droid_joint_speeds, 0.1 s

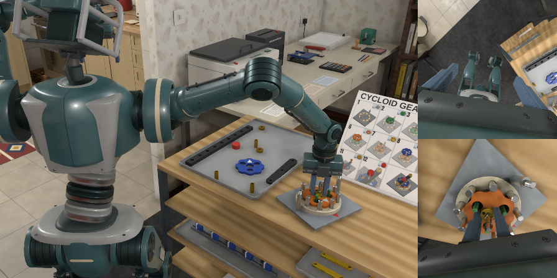R joints 42 131 -98 92 -52 48 -47, 35 -678 50, -1 0 -100, -15 -99 0, 25. L joints 137 19 -96 93 -45 97 -106, 351 28 372, 0 0 -100, 0 -100 0, 110. Torso joints 358. Base. Camera -989 -369 780, 88 2 -47, 2 -100 -1

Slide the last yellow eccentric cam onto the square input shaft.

[0.00, 0.01, 0.00, 0.01, 0.00, -0.01, 0.00, 0.64, 0.00, 0.01, 0.00, 0.00, 0.00, 0.00, 0.00, 0.00, 0.000, 0.000, 0.000, 0.00]
